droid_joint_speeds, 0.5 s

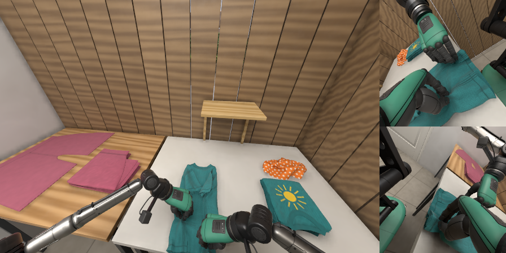R joints 22 45 -55 124 58 -59 -27, 288 -22 838, 0 3 -100, 10 99 3, 0, tips 15 44 121, 17 58 125, 4 56 125, -12 52 122, -27 53 109. L joints 24 44 -43 111 72 -65 -45, 362 83 836, 0 -2 -100, -8 100 -1, 0, tips 16 -37 124, 21 -51 126, 9 -50 126, -13 -47 122, -28 -49 110. Torso joints 312. Base. Camera 118 14 1392, 85 13 -50, 15 -99 -1

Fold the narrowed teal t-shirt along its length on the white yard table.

[0.01, -0.04, -0.01, -0.01, -0.02, -0.01, 0.02, 1.00, 0.000, 0.000, 0.000, 0.000, 0.000, 0.000, 0.000, 0.000, 0.000, 0.000, 0.000, 0.000, 0.000, 0.000, 0.000, 0.00, -0.02, -0.01, 0.00, -0.02, 0.00, 0.02, 1.00, 0.000, 0.000, 0.000, 0.000, 0.000, 0.000, 0.000, 0.000, 0.000, 0.000, 0.000, 0.000, 0.000, 0.000, 0.000, 0.000, 0.000, 0.000, 0.000]
